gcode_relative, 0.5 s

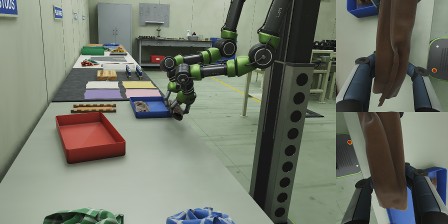R 464 -118 888, 23 25 -94, 97 -9 22, 4, tips 0 -11 146, 12 10 147, -12 9 146. L 464 -13 887, 31 -41 -86, -94 0 -34, 3, tips 0 11 146, 12 -11 147, -12 -9 146. Base. Camera 811 1355 1316, -21 -94 -29, -98 21 4

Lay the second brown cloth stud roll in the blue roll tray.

T1 G91 G1 X-0.2 Y-0.5 Z0.1 A0.0 B0.0 C0.0 S0.0
T2 G91 G1 X0.0 Y-0.3 Z0.0 A0.0 B0.0 C0.0 S0.6
M100 (base) 4.4 -22.1 0.0
